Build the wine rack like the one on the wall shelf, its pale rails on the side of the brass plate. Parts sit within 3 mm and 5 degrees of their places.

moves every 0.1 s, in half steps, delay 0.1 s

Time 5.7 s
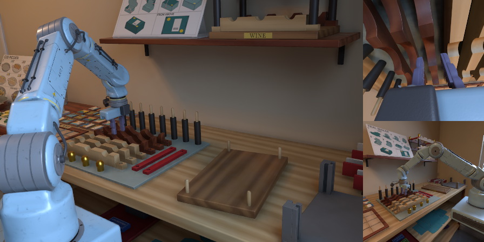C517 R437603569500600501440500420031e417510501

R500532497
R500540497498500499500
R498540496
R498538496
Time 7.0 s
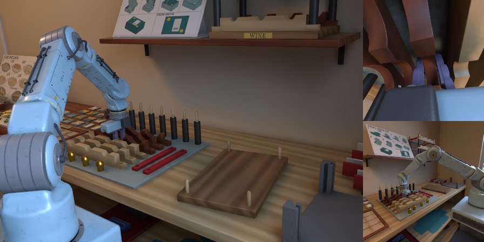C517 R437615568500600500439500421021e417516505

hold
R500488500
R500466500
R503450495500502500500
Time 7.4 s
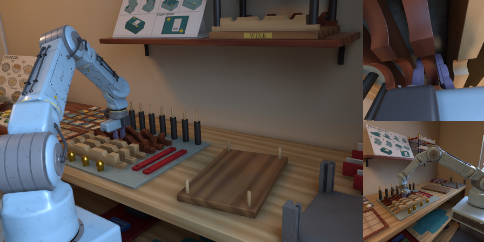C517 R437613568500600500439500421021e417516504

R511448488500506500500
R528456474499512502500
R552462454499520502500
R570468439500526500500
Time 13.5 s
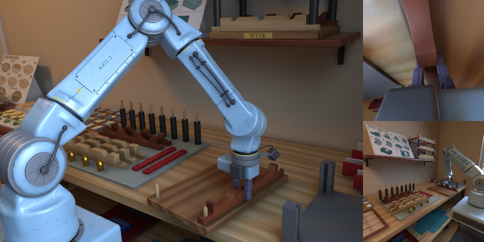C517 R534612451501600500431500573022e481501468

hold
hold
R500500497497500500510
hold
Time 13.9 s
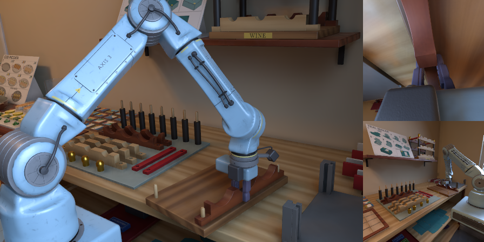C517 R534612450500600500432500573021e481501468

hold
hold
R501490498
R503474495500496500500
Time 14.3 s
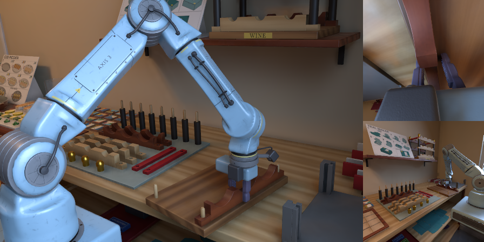C517 R534612450500600499432501573031e481501468

R502458497500490500500
R497452498500486500500
R492454501500486500500
R488466504500488500500
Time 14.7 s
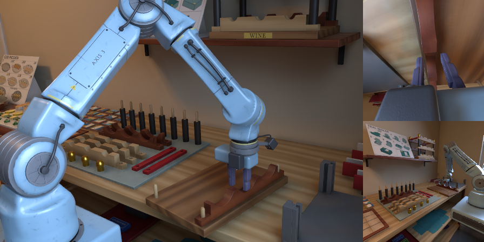C517 R534603449501600499426501568031e478496466

R479476512500488500500
R467480523499486502500
R451482534499482502500
R435486550502474501500
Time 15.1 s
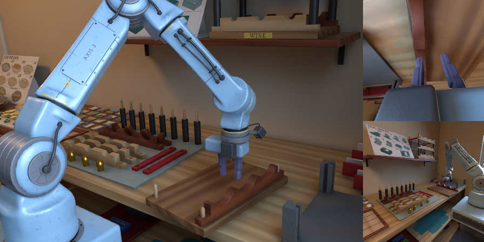C517 R528597453500600499419501559031e471490465

R424488559502470501500
R419492563500468500500
R419496565500468500500
R418498567500468500500
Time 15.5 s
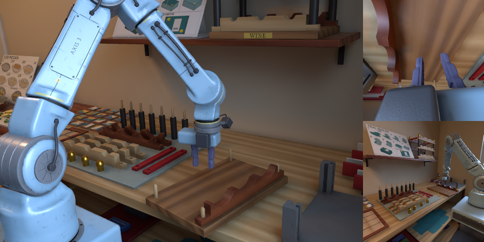C517 R511595466500600500408500539031e458484466

R421498567500468500500
R420500568500468500500
R419500566500468500500
R421500567502468501500
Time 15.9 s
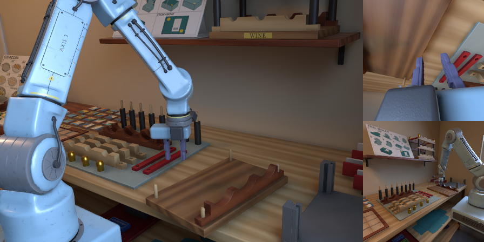C517 R493595480501600499401501516031e445480468

R420502568500466503500
R419504566499468502500
R418506567500468500500
R419506566500468500500
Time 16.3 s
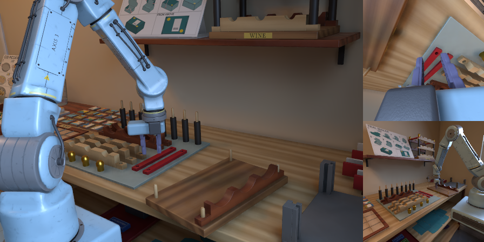C517 R475595495500600500400500490031e433479470

R422506565502468501500
R421506567502468501500
R419508566500468500500
R418508567500466500500
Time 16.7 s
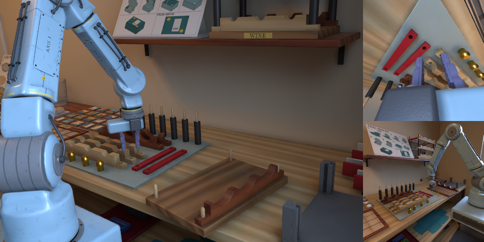C517 R457597509500600500406500466031e423480474

R419510566500468500500
R422510562500468500500
R418512564502468501500
R421514564502468501500e471522521
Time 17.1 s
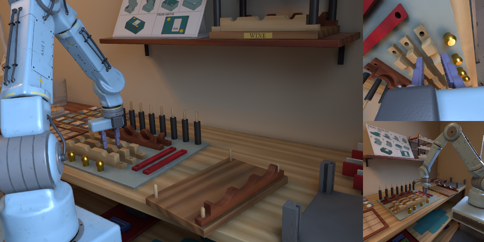C517 R439599524500600500417500444031e413484478

R421514564500468500500e471526524
R423514561500470500500e468528524
R431512552500472500500
R452510537500480500500
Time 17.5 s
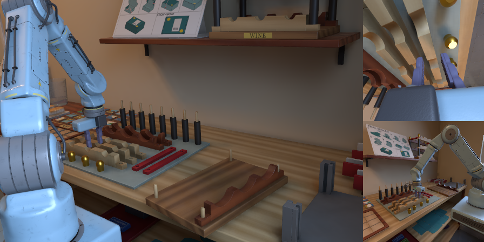C517 R422602537500600500433500426031e406490484

R472506522502488501500
R489502509
hold
hold
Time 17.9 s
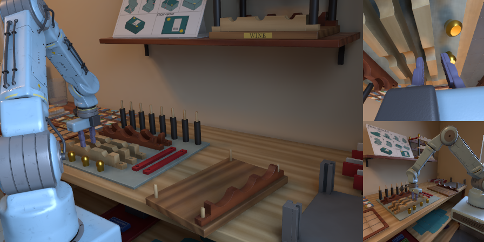C517 R416603541500600500439500421031e403493486

hold
R503516500
R503530500
R501540498
R500540497498500499500
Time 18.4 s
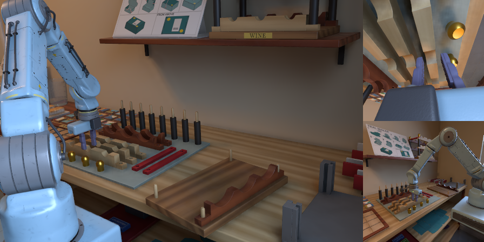C517 R417607541500600500439500421031e403495488

R500536497
R498528499
R498514499
hold
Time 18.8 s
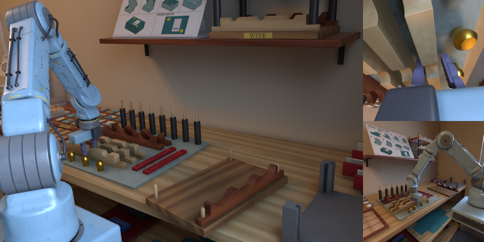C517 R417614541500600499439500421031e403499491

hold
R500500500500500500468
hold
hold
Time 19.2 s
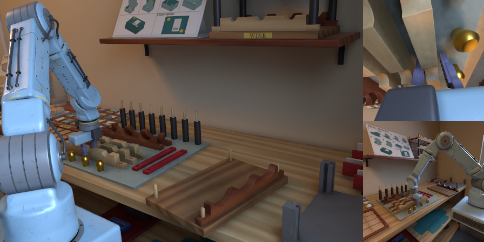C517 R416615541500600499439500421025e403500492

hold
hold
hold
R500496500
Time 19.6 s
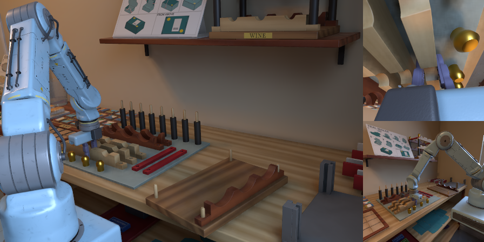C517 R416615541500600499439500421021e403500492

R500478500
R501456498
R507446493500494500500
R518446488500486500500
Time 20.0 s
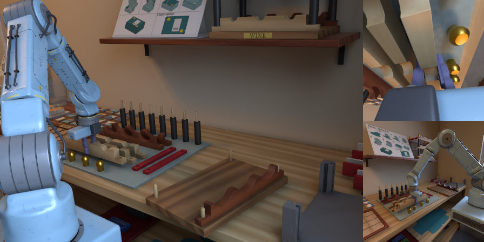C517 R417608540500600500439500420021e403497489

R543456474500478500500
R565466460500470500500
R578474452499464502500
R579480451499462502500
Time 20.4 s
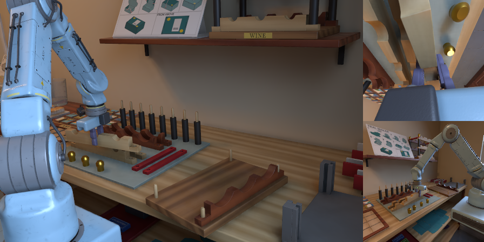C517 R428600534500600500456500410021e410488482

R579484448500464500500
R579486448498464499500
R581488447498464499500
R583492448500462500500
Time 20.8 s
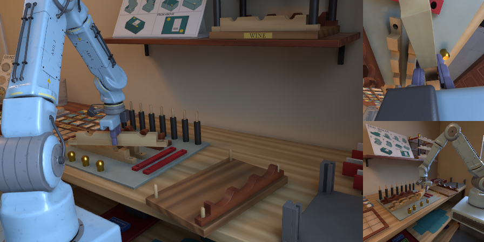C517 R445596522500600499484499401021e424482476

R581494447500464500500
R581494447500464500500
R580494449500464500500
R579496448498464499500
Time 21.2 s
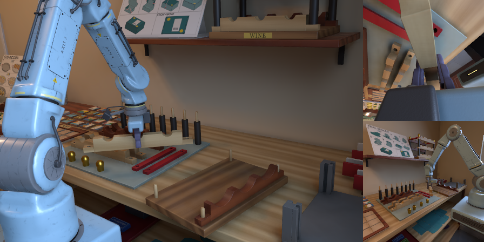C517 R464595511500600500513500401021e437479469

R581498447498464499500
R581500447500464500500
R580504449500464500500
R581506447500462500500
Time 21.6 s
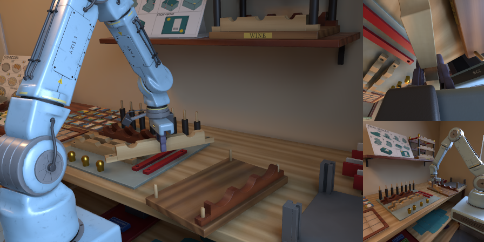C517 R482595499500600500540500408021e449478462

R579510451500462500500
R577514454498464499500
R563516466498472499500
R544514480500482500500
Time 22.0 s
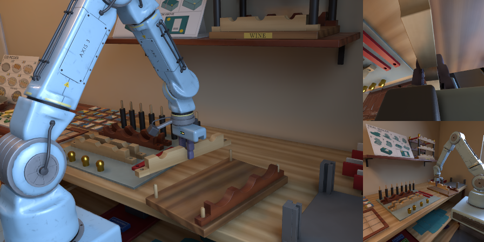C517 R499598489500600499564500423021e463480456

R524508490500490500500
hold
hold
R500498500
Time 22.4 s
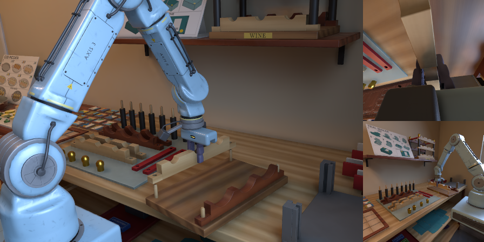C517 R503600487500600499569500427021e468482455

R501500498
R500504500501502498500
R497510500502502497500
R497514500
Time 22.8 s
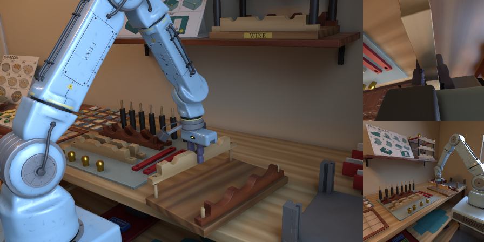C517 R503600487500600500568500427021e468482455

R500516500
R500520500
R498524499
R498528499
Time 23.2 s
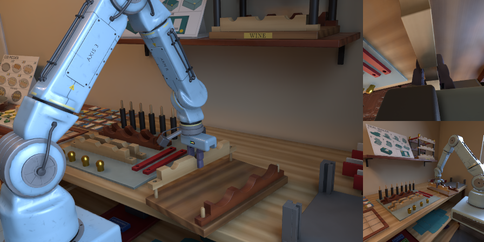C517 R503604487501600500568499427021e469484457

R498528499
R498528499
R498524499
R498512499
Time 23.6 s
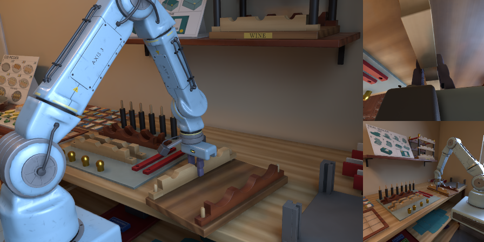C517 R503611487502600501568499427021e472488459

hold
hold
R498502499500500500510
R498502499500500500509
hold
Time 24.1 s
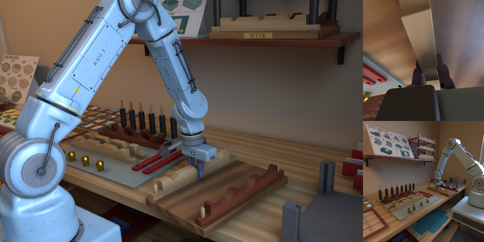C517 R503612487501600500568499427022e473489460

hold
R500494500500502500500
R499476502499508502500
R498456506499514502500
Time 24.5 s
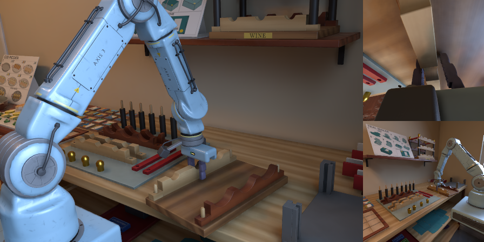C517 R503611487501600500568499426031e473489460

R501440513497524505500
R507434522494532508500
R514442539494536508500
R521456554496536509504
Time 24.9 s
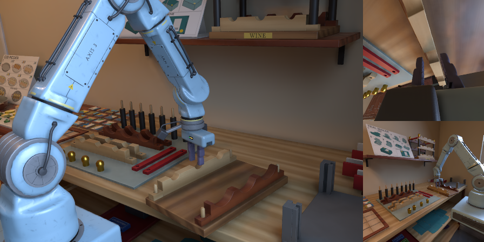C517 R503599490497600498554500416031e467484458

R523474565496536509500
R525486569496538509500
R522496572497536510500
R523500575500536510500
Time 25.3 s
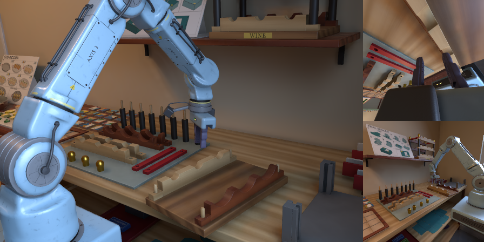C517 R508592503489599496529499404035e467488465

R520504575500536510500
R517504576500536510500
R516504578500536510500
R515504576501536508500
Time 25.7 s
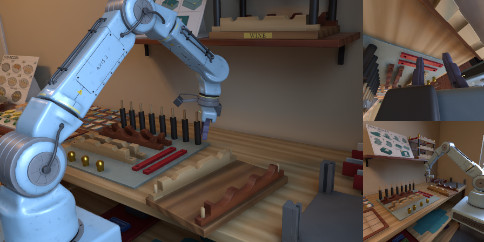C517 R512593520480598500501500400035e472498474

R512504577503536510500
R509502577505534511500
R505500579505536511500
R502498580504536508500
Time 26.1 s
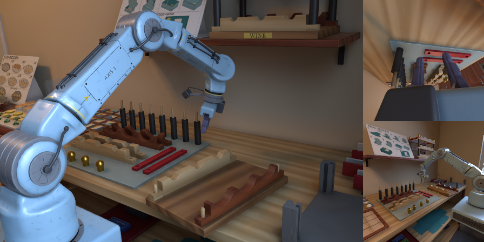C517 R515593538474596507474500404035e475510482

R498498579504536508500
R493498579506536509500
R491498567507532507500
R490498552507524505500
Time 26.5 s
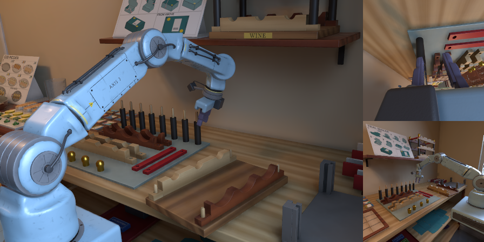C517 R514593555470594517448499414035e476521489

R493498527503512502500
R496498509
R500500500
hold
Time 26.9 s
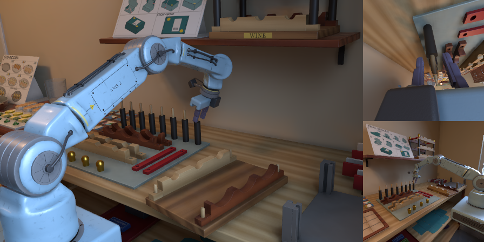C517 R513592562470593523439500421035e476524491

hold
hold
R494516501
R488534504
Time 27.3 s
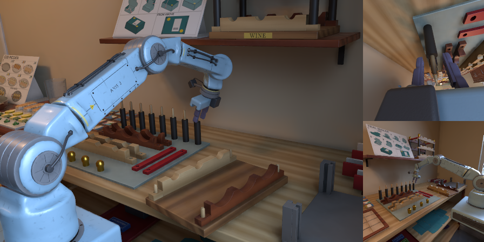C517 R513593562470593523439500421035e476524491

R487540505
R488532504
R493516503
R497506500
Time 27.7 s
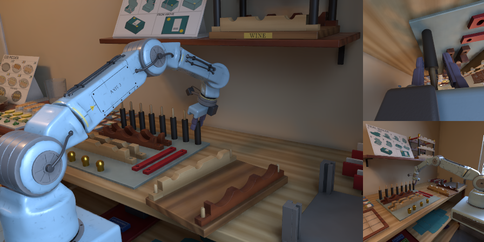C517 R510600563470593523439500421035e475526493

hold
R500498500500500500465
R500498500
hold
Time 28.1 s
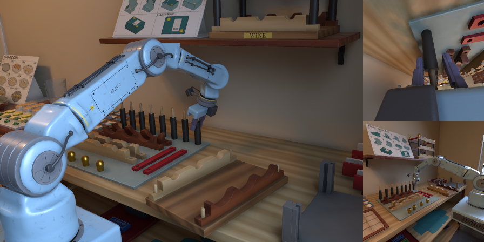C517 R510601563470593523439500421030e475526493

hold
hold
hold
R500498500
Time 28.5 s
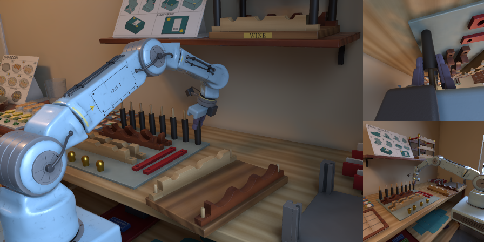C517 R510601563470593523439500421022e475526493

R500482500
R503468495
R519470477500502500500
R538486453500504500500
